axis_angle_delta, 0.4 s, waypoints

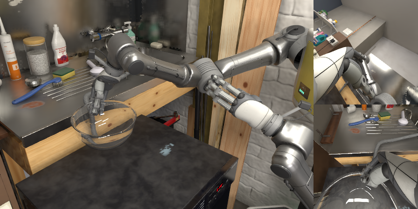R 859 -35 196, 26 50 -83, 37 -84 -39, 0, tips 17 41 134, 25 54 136, 6 58 135, -11 59 132. L 448 63 317, 31 -94 17, -84 -35 -42, 104, tips 9 10 133, 25 -112 135, 7 -113 135, -11 -113 131. Camera 705 744 628, -6 -88 -47, -100 7 0

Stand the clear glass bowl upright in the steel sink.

right position: 0.0 0.0 4.1; rotation: 0.79 0.61 -0.02 0.7; thumb: 0.5 4.1 -2.2; index: -0.7 -2.3 -1.2; middle: 0.0 -0.9 -0.5; ring: 0.0 -0.7 -0.3
left position: 0.0 0.0 4.0; rotation: 0.58 -0.70 0.42 0.1
